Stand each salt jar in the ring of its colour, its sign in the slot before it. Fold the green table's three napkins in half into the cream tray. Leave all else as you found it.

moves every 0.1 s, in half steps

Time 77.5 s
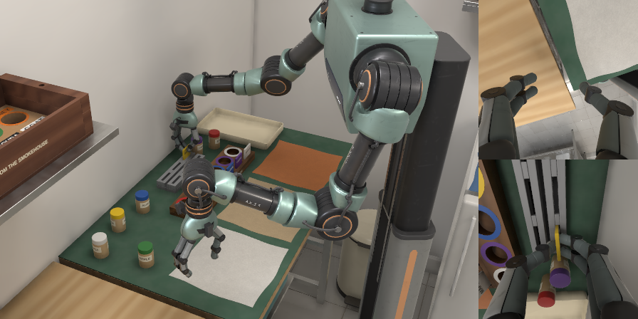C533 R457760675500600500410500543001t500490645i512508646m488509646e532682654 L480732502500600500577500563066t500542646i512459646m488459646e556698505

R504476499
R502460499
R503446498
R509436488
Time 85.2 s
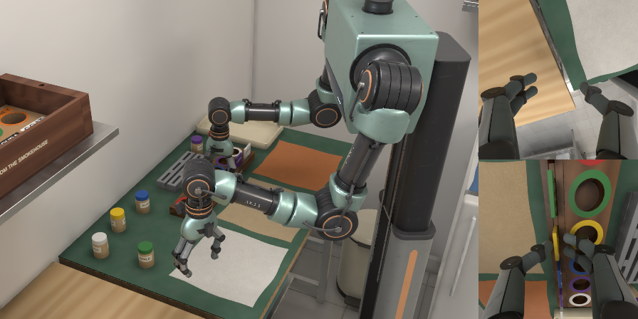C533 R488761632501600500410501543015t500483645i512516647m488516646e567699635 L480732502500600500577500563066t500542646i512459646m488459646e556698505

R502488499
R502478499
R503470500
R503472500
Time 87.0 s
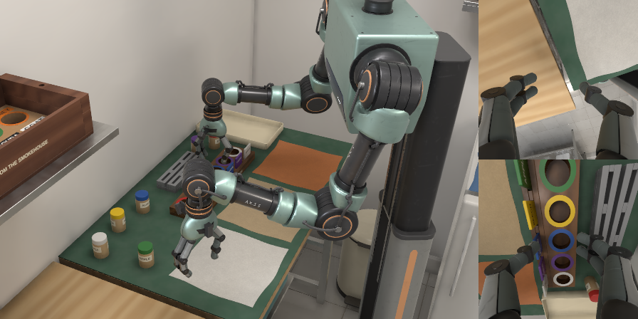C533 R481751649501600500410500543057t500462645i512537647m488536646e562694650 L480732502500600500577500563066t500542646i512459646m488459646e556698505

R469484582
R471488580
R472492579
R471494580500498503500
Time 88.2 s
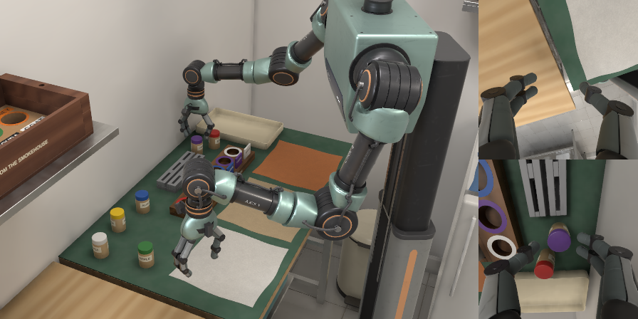C533 R466757692500600499409500542057t500462645i512537647m488537646e539679665 L480732502500600500577500563066t500542646i512459646m488459646e556698505

R502530499
R502514496
hold
hold
Rt500504500i500496500m500496500
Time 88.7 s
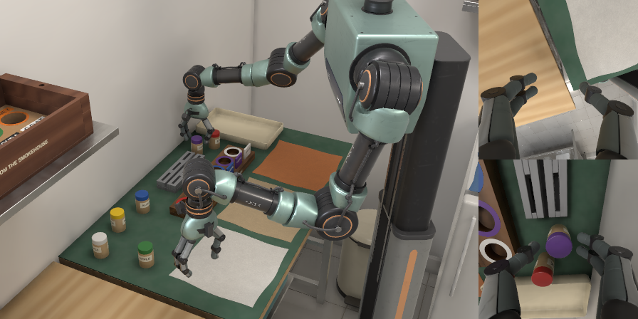C533 R466760692500600500409500542057t500462645i512537647m488537646e537679664 L480732502500600500577500563066t500542646i512459646m488459646e556698505

Rt500505500i500495500m500495500
Rt500505500i500495500m500495500
Rt500505500i500495500m500495500
Rt500505500i500495500m500495500
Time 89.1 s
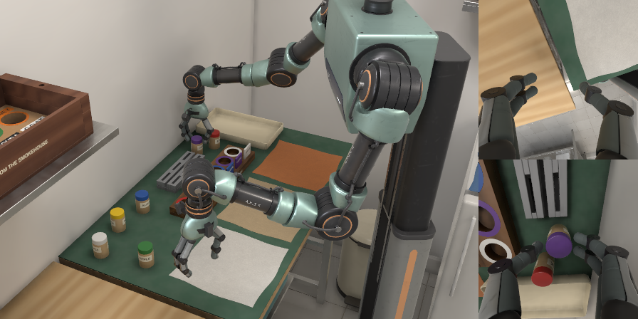C533 R466760692500600500409500542045t500468645i512531647m488531646e537679664 L480732502500600500577500563066t500542646i512459646m488459646e556698505

Rt500505500i500495500m500495500
Rt500505500i500495500m500495500
Rt500505500i500495500m500495500
Rt500505500i500495500m500495500
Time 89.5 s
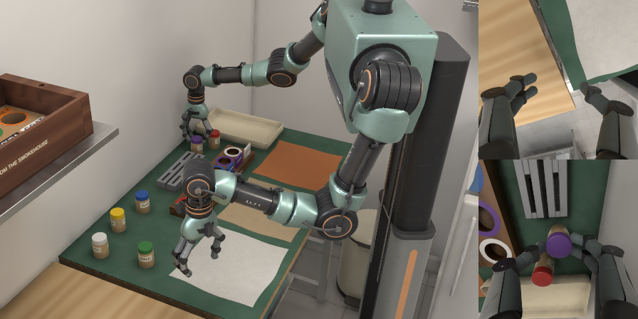C533 R466760692500600500409500542035t500474645i512526647m488526647e537679664 L480732502500600500577500563066t500542646i512459646m488459646e556698505

Rt500499500i500495500m500500501
Rt500503499i500497499m500497499
Rt500510497i500493498m500492498
Rt500513496i500492497m500491497
hold
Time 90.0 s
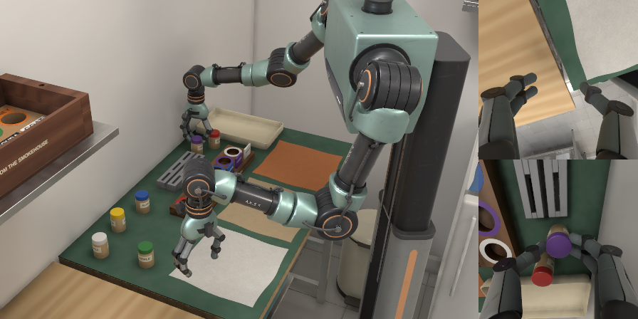C533 R466760692500600500409500542032t500475645i512524646m488524646e537679664 L480732502500600500577500563066t500542646i512459646m488459646e556698505

Rt500512497i500492498
hold
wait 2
R502488499
R502476499
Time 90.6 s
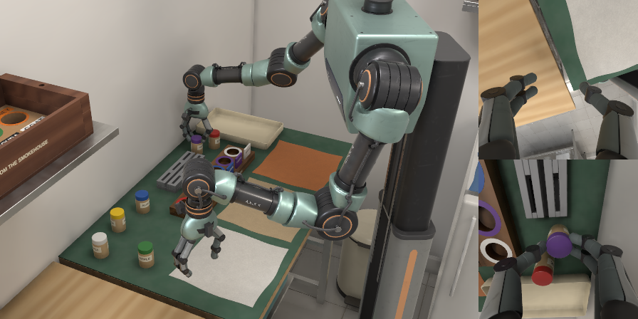C533 R466760692500600500409500542032t500475645i512524647m488525646e537679664 L480732502500600500577500563066t500542646i512459646m488459646e556698505

R503458498
R506448495
R516446485t500512496i500490497m500490498
R531450474t500514496i500489497m500489498
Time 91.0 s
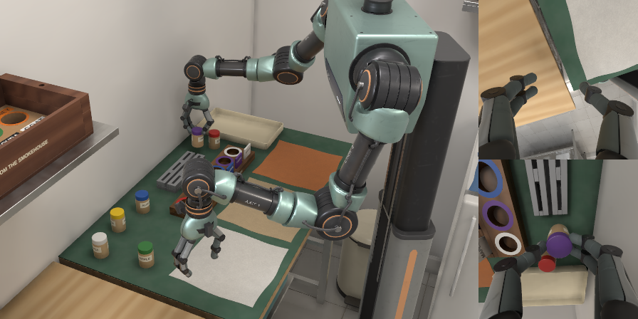C533 R467751691499600500409499542032t500475645i512524647m488525646e542679667 L480732502500600500577500563066t500542646i512459646m488459646e556698505

R547468459t500515495i500488497m500488497
R555486450t500516494i500487496m500487496
R558498448
R560498447
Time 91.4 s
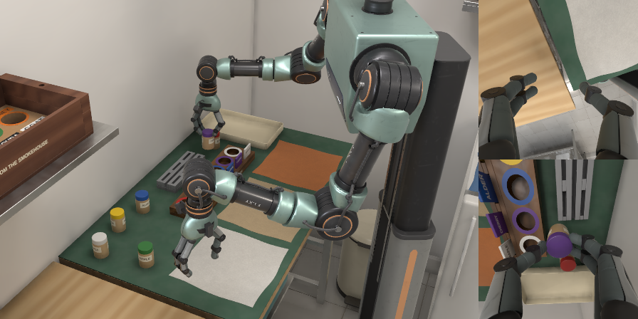C533 R478747681499600500409499542031t500476645i512524646m488525647e556680671 L480732502500600500577500563066t500542646i512459646m488459646e556698505

R560496447
R557498449
R550502454
R544506462
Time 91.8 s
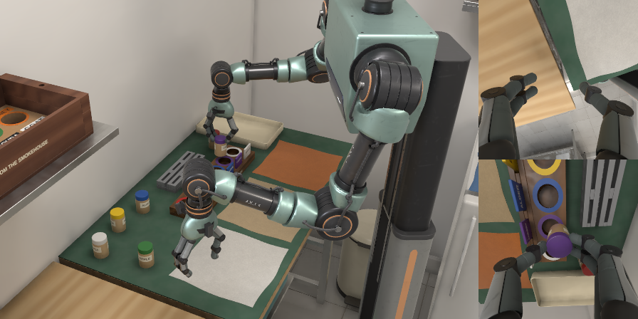C533 R489748671499600500409499542031t500476645i512524646m488525647e567680673 L480732502500600500577500563066t500542646i512459646m488459646e556698505

R527512477
R513516487
R504514495499500498500
R502508499
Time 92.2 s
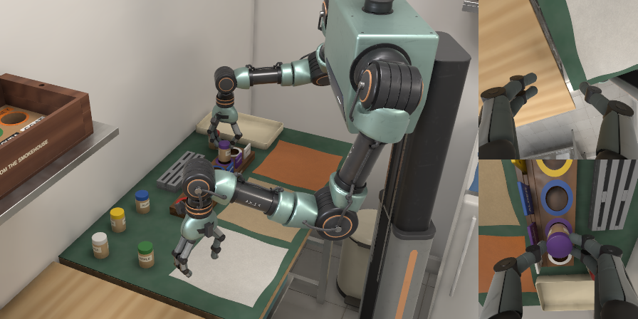C533 R491751669500600500409500542031t500476645i512524646m488525647e570682672 L480732502500600500577500563066t500542646i512459646m488459646e556698505

R502502499
R502500499
hold
hold
hold
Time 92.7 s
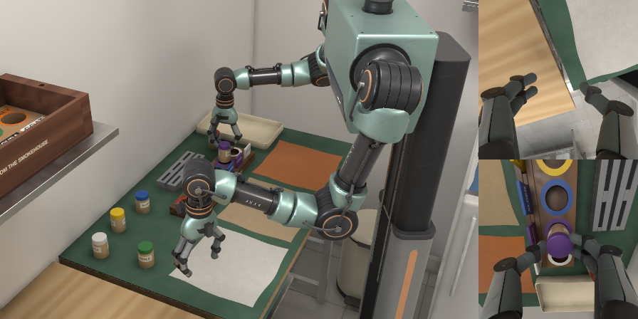C533 R491752669500600500409500542031t500476645i512524646m488525647e570682671 L480732502500600500577500563066t500542646i512459646m488459646e556698505

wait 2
R503498498
R503500498
R503502498
R502502499
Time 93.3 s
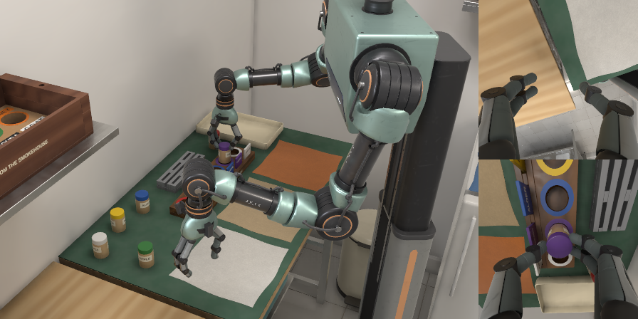C533 R491753669500600500409500542031t500476645i512524646m488525647e570682671 L480732502500600500577500563066t500542646i512459646m488459646e556698505

R502502499
R503502500
R503502500
R502504499
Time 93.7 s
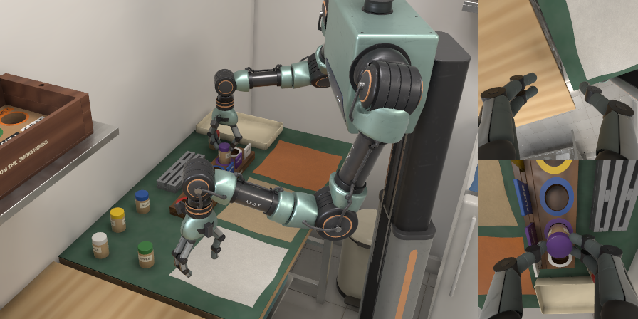C533 R491754669500600500409500542031t500476645i512524646m488525647e570683671 L480732502500600500577500563066t500542646i512459646m488459646e556698505

R502506496
R503508498
R503508498
R502508499
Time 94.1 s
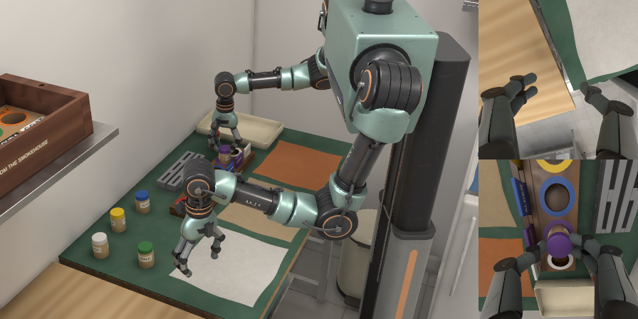C533 R491756669500600500409500542031t500476645i512524646m488525647e570684669 L480732502500600500577500563066t500542646i512459646m488459646e556698505

R502506499
R502504499
R502502499
R502502499
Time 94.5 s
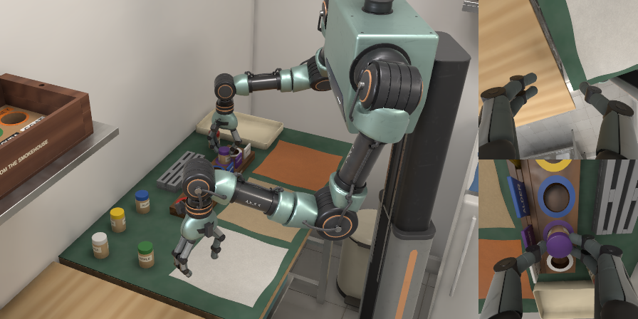C533 R491757669500600500409500542031t500476645i512524646m488524647e570685668 L480732502500600500577500563066t500542646i512459646m488459646e556698505

R503502498
R503504498
R503496500
hold
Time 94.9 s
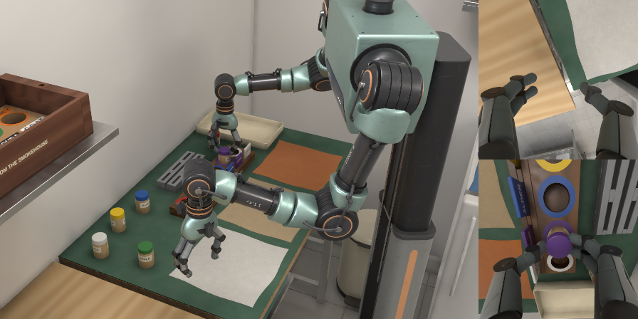C533 R491757669500600500409500542031t500475645i512523646m488524646e570685668 L480733502500600500577500563066t500542646i512459646m488459646e556698505

hold
hold
hold
hold
R503498498t500508498i500494499m500494499
